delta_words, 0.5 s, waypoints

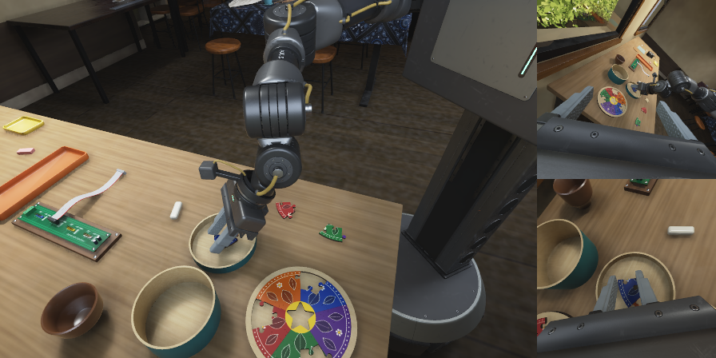R -122 443 313, -60 79 -15, -25 0 97, 32. L 214 204 65, -89 36 28, 12 -40 91, 110. Camera 1256, -3 68 73, 100 5 0

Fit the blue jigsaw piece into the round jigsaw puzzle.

R right 25 up 19 near 15 ccw 16 close 3 L right 0
